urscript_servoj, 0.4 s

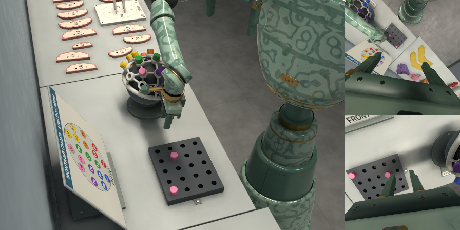R joints 63 45 -94 97 86 -93 -59, 413 -272 955, 3 -18 -98, -56 -81 14, 37. L joints 130 -6 -102 63 -88 116 -152, 405 -74 1413, 0 0 -100, 0 100 0, 110. Torso joints 510. Base. Camera 1180 427 1959, -55 -48 -69, -67 74 2
servoj([1.0948, 0.7846, -1.6340, 1.6887, 1.5047, -1.6167, -1.0315]) # right
rq_move(168) # right
servoj([2.2739, -0.1058, -1.7743, 1.1043, -1.5301, 2.0299, -2.6500]) # left
rq_move(0) # left
set_torso([0.510])
set_base([0.000, 0.000, 0.0000])

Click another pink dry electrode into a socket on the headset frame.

servoj([0.9670, 0.6083, -1.6450, 1.5524, 1.1873, -1.4576, -0.8470]) # right
set_base([0.000, 0.000, -0.0004])
